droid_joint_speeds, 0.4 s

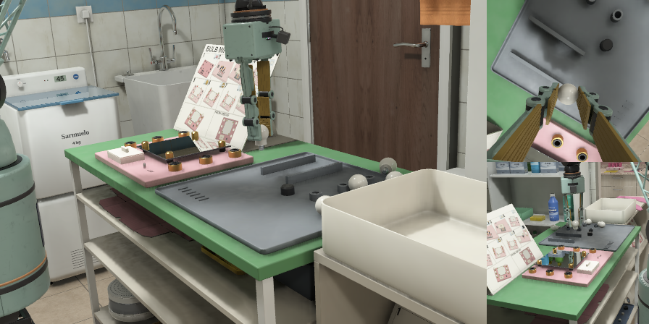R joints 37 28 112 -2 39 -151, 577 -420 122, 0 -3 -100, -91 -42 1, 37. Torso joints 51. Base. Camera -170 -1557 430, 50 82 -27, 84 -54 -7

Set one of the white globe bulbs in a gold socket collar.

[-0.33, -0.14, 0.28, -0.01, -0.14, -0.19, 0.83, 0.000, 0.000, 0.000, 0.000]
